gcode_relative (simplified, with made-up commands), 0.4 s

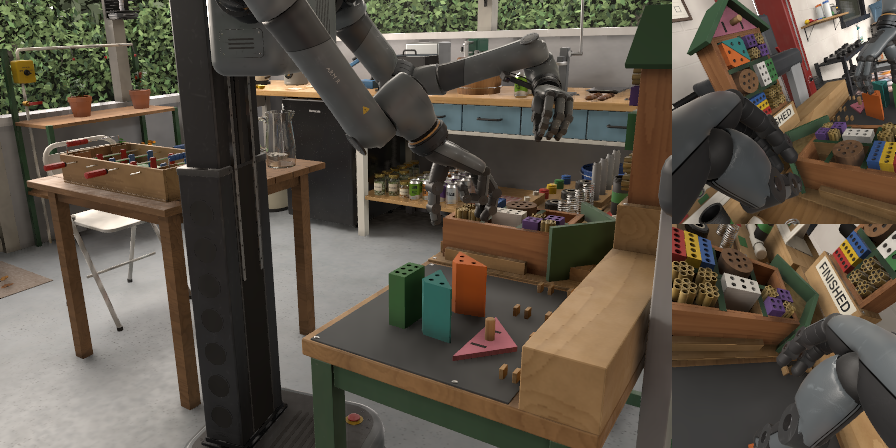R 484 -210 138, 1 1 -100, 81 58 1, 65, tips 16 6 124, 27 87 125, 6 87 125, -13 40 67. L 570 204 211, -7 -53 -85, -52 74 -42, 10, tips 17 -34 123, 25 -60 124, 6 -60 125, -14 -60 121. Base. Camera 702 -1224 441, -38 88 -29, 92 39 -3

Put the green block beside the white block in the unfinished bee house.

T1 G91 G1 X-15.7 Y-46.6 Z-0.6 A-0.1 B0.0 C15.4 S64.7
T2 G91 G1 X-0.1 Y-1.0 Z-0.5 A0.0 B0.0 C0.0 S9.5
